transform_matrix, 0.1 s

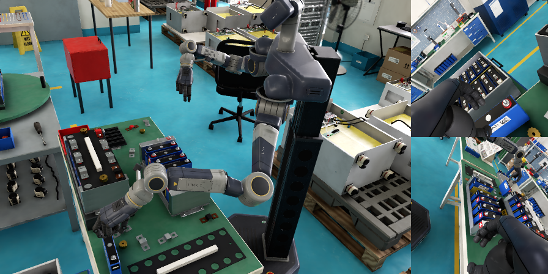R 414 -226 233, 0 0 -100, 0 100 0, 35, tips 15 22 125, 24 71 126, 6 72 125, -10 40 66, -22 39 60. L 565 554 152, 11 4 -99, -91 -41 -11, 35, tips 15 -22 125, 24 -72 125, 7 -72 125, -10 -40 66, -21 -38 59. Base. Camera 290 1222 962, 1 -83 -55, -100 -5 6
right matrix: -1.000 -0.003 0.001 0.414 -0.003 1.000 0.003 -0.226 -0.001 0.003 -1.000 0.233; gripper: 0.035; thumb: 0.015 0.022 0.125; index: 0.024 0.071 0.126; middle: 0.006 0.072 0.125; ring: -0.010 0.040 0.066; little: -0.022 0.039 0.060
left matrix: 0.412 -0.905 0.106 0.565 -0.911 -0.411 0.035 0.554 0.012 -0.111 -0.994 0.152; gripper: 0.035; thumb: 0.015 -0.022 0.125; index: 0.024 -0.072 0.125; middle: 0.007 -0.072 0.125; ring: -0.010 -0.040 0.066; little: -0.021 -0.038 0.059
base: 0.000 0.000 0.000

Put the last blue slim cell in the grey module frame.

right matrix: -1.000 -0.003 0.001 0.413 -0.003 1.000 0.004 -0.226 -0.001 0.004 -1.000 0.234; thumb: 0.015 0.021 0.125; index: 0.024 0.072 0.126; little: -0.021 0.039 0.060
left matrix: 0.467 -0.878 0.109 0.573 -0.884 -0.464 0.055 0.566 0.002 -0.122 -0.993 0.138; thumb: 0.015 -0.021 0.124; little: -0.021 -0.039 0.059
